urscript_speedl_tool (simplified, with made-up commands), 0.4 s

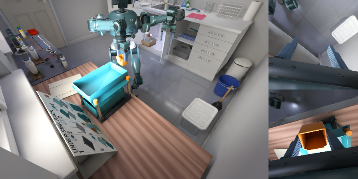R -81 461 763, 0 100 1, 67 1 -74, 62. L 275 462 1054, 0 100 0, 97 0 -25, 79. Base. Camera 742, 0 71 70, 100 0 0

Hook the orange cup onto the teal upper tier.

right: speedl(in_tool([-0.023, 0.019, 0.029, 0.00, 0.01, -0.25]), a=5)
right: rq_move(134)
left: speedl(in_tool([0.000, 0.000, 0.000, 0.00, 0.00, 0.00]), a=5)
left: rq_move(72)
set_base([0.000, 0.000, 0.000])
